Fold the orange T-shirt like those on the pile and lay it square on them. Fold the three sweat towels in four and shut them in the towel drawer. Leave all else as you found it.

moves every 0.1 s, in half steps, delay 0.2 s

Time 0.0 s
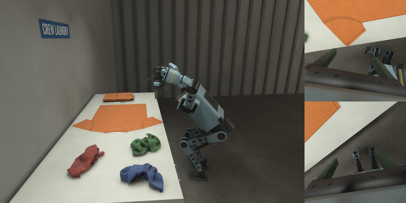C518 R522634778501600500533500594110e551616839 L511621669500600500532500595110e579598656

hold
R500496500 L500496500
R503486499e506482500 L502488501e494500485
R503476499e511468499 L503476499e492494474
R503464499e511462499 L503466497e491480476
R502458501e510458495 L503458499e492470480
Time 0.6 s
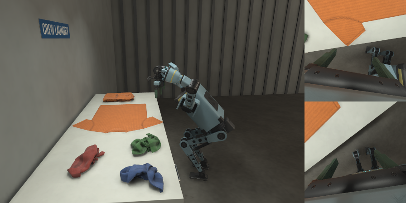C518 R523631777501600500533500594110e552612839 L511618669500600500532500595110e578597653

R500450500501500503500e511454491 L502450501e493464485
R500446500e512452489 L502446501502500501500e493462489
R500452500500500500500e511456493 L500454500e496462492
R500460500e510458495 L498460499e496462492
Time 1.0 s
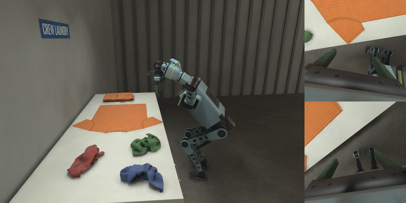C518 R523620777500600500533500594110e555602837 L512607669500600501532500595110e577589650

R500462500e508460496 L498462499e496462492
R498460499e508458496 L500458500e498460493
R500458500e510456495 L499458502e498460495
R500462500e508460496 L499462502e498464495
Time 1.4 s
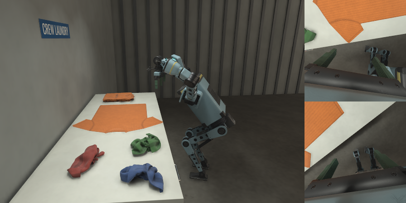C518 R523611777500600500533500594110e557592836 L511598669500600501532499595110e576580648

R500462500e508462496 L500462500e498464495
R498460499e508460494 L498460499e498462495
R498460499e508458496 L498460499e497462497
R500460500e508458494 L500460500e497462497
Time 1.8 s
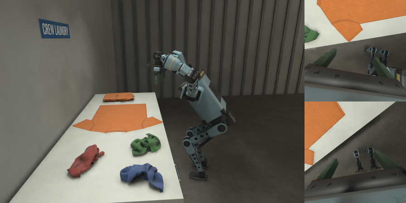C518 R523602777500600500533500594110e559583835 L511589669500600501532499595110e575572647

R500462500e508460496 L499462502e497464497
R497460501e508460494 L497460501e496462499
R497460501e506460494 L498460499e497462501
R500462500e506462496 L500462500e500462500
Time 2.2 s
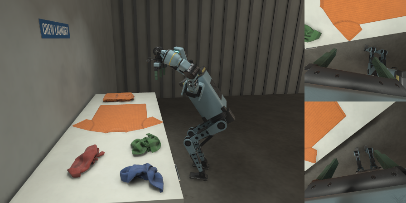C518 R523593777500600500533500594110e560574834 L511580669500600501532499595110e574564647

R500466500e505464498 L500466500e500462500
R497472501e504466499 L497472501498500499500e501466498
R497480501e502474501 L497480501e499474497
R497492501499500497500e500488500 Le499486497
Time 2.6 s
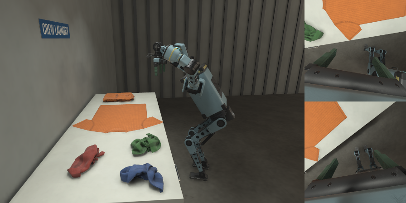C518 R523585777500600500533500594110e562566833 L511572669500600500532500595110e574555647

hold
R500500500500500500500 L498500499
hold
hold
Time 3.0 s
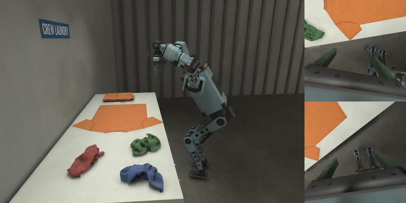C518 R522585778501600500533500594110e562565833 L510572669500600500532500595110e574554647

hold
B502502503
B505507508
B509513515
B513519522
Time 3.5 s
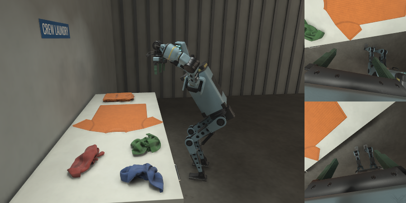C518 R522584777501600500532500595110e560565832 L511571668500600500532500595110e574554645

B517524528
B520528532
B522531536
B523534539
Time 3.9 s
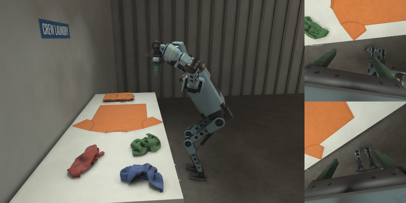C518 R512584762501600500525500597110e544565819 L509571653500600500525500597110e574554634

B524536541
B525536542
B524535542
B523534539
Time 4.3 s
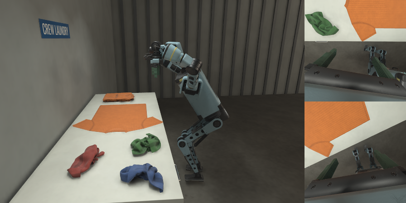C518 R498584736501600500513500599110e522565796 L508571628500600500513500599110e575554616

B522532537
B520528533
B517524528
B513519522
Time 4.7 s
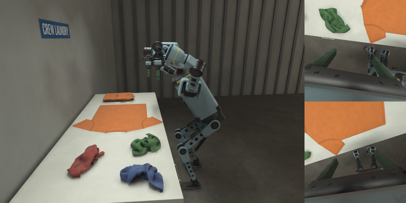C518 R487584709501600500501500600110e505565773 L510571603500600500501500600110e578554600

B509514516
L503498503 B506508510
hold
hold
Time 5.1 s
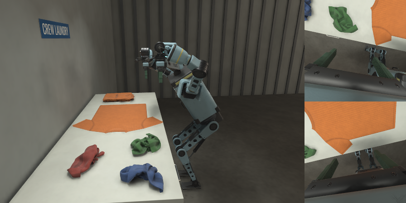C518 R483584695501600500495500600110e499565761 L513572590500600500495500600110e580554593

hold
hold
hold
hold
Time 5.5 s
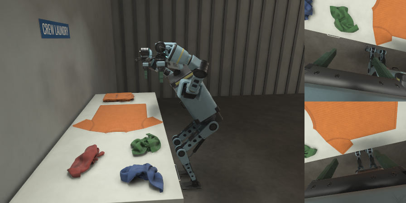C518 R483584695501600500495500600110e499565761 L513571591500600500494500600110e580554593

hold
hold
hold
R496506518499500502497 L497508508499500502497
R493512540501500504500e490500549 L492518518501500504492
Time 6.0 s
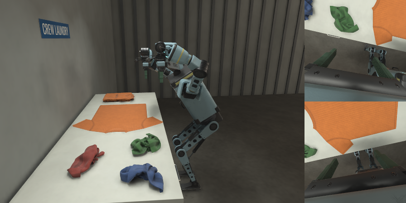C518 R483584695501600500495500600110e498565761 L513571590500600500494500600110e580554593

R488518561500500506495e486502571 L490524530500500506500
R488522574498500506490e482510583 L488530536500500506495
R486524578498500506500e484516585 L486534535500500506500
R484524577500500506495e491518583 L484534535499500508495
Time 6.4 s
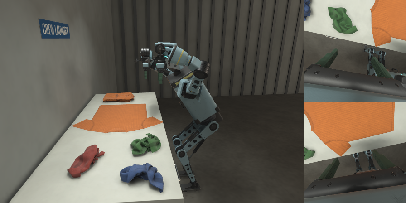C518 R481588705497600500495500600097e495566776 L511576595497600500494500600097e582555592

R484524577502500507500e505504584 L486534535499500508500
R486524578500500506495e513500587 L488532536499500508495
R487522580500498506500e511510584 L487532538501500509500
R486524580500498506495 L485534537502500507495
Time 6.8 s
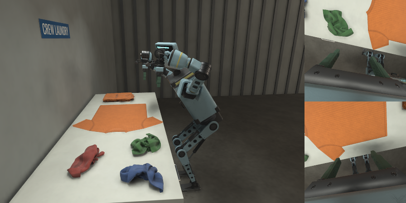C518 R478593722491600500495500600087e495568795 L508584603491600499494501600087e583557590

R484524577499500508500 L486534535500500506500
R484524577499500508495 L486532535499500508495
R486522578502500507500 L485532537499500508500
R486522578502500507495 L485534537499500508495
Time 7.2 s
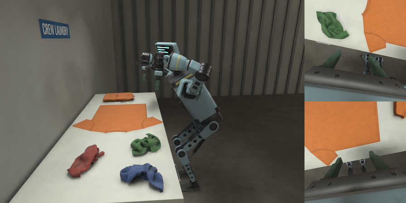C518 R475599740485599499494501600077e498573812 L505591611486599499494500600077e583559589

R484524577499500508500e531526572 L486534535501500509500
R484524577499500508495 L486534535502500507495
R486522578500500506500 L488534536500500506500
R486524578500500506495 L488534536499500508495
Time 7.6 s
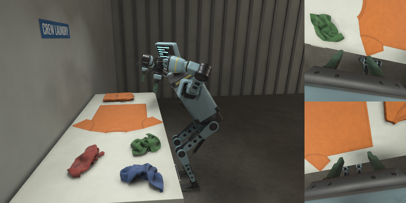C518 R472604757479598498494500600067e504580828 L502599619479598499494500600067e582558589

R484524577499500508500 L486532535499500508500
R484524577499500508495 L486532535499500508495
R486522578502500507500 L485532537501500509500
R486522578502500507495e550526546 L485534537502500507495
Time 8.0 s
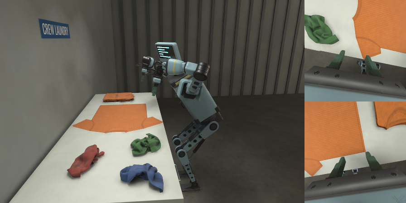C518 R468609774474596498494501600057e513588841 L499606627474596498494501600057e580556590

R484522577499500508500e554528546 L486534535500500506500
R485522575499500508500e553528541 L488530534499502508500
R488518559500500506500 L490524528500502506500
R493512540 L494518519501500504500
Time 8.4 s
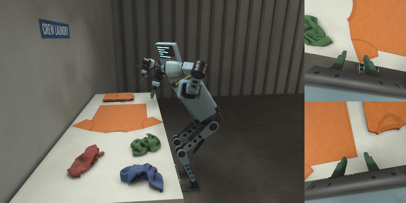C518 R465614792468595498494500600052e525594851 L495614635469595498493500600052e575553593

R496506518
R498502506499500502497 L499502502500500500497
R500500500499500502497 L500500500500500500497
hold
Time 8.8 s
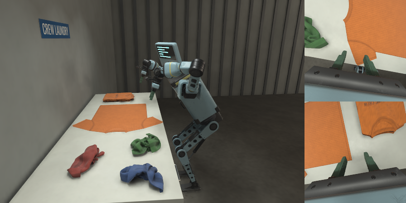C518 R464617799466594498494500600052e528597854 L494617638466594498494500600051e574552594

hold
hold
hold
L501500496502498501500
L503500491502496501500
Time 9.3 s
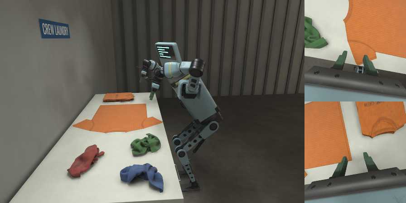C518 R464617799466594498494500600049e528597854 L494617638466594498494500600049e574552594

L506502483504494499500
L507502479506490500500
L509504473508488501500
L512506470508486501500
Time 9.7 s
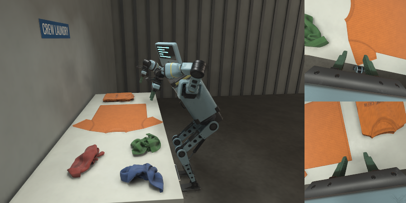C518 R464617799466594498494500600049e528597854 L495617635466594499489497599049e576555591

L515510469511484499500
L515514469513484498500
L516518472514484496500
L517522476516484497500e521556469
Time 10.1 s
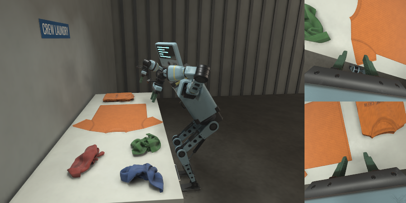C518 R464617799466594497494500600049e528597854 L498619628466594504478488597049e582563586

L517528481518486496500e516568465
L515532488519488494500e509570467
L512536496517490493500e501570471
L513540506518492491500e493576472
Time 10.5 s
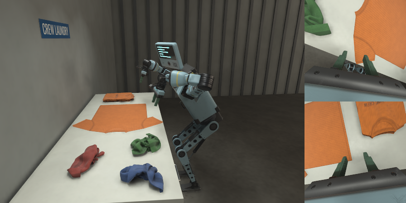C518 R464617799466594497494500600049e528597854 L502625624468594513467476591049e586577579

L509540516518496491500e486578474
L506540525516500491500e472578478
L503540535515504488500e460576480
L500538542512506489500e449568487
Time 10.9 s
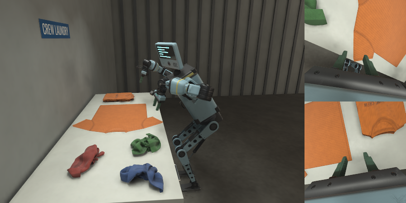C518 R464617799466594497494500600049e528597854 L504634627474593525462466586049e583594573

L501534547508510488500e444560491
L500530551504512489500e436554497
Re503498499 L501528553501514490500e430544501
L501522553499516491500e428532505
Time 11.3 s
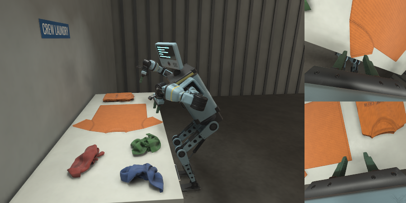C518 R464617799466594498494500600049e528597854 L504642637484593533465464586049e570608571

L502518549494518492500e427522509
L504516546490516492500e425510515
L503514541487516494500e427504517
L502512537487516495500e432498519
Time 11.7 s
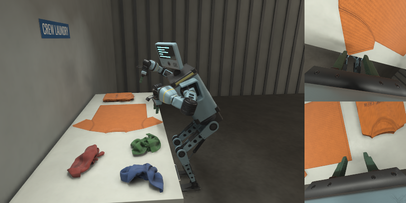C518 R464617799466594498494500600049e528597854 L504646648494595530474469591049e554613573

L504510531484516497500e435490522
L504508525482514498500e442484521
L504508518482512498500e448480522
L502506513484510499500e458480519
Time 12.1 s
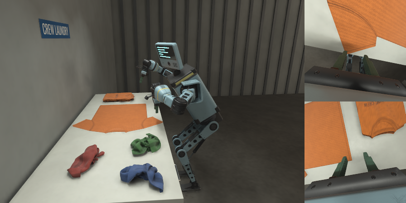C518 R464617799466594498494500600049e528597854 L505649655500598519484482597049e540611578

L501504509485510501500e463480521
L502502507485508501500e469476517
L501500504487506502500
L499500502489504501500e482484511
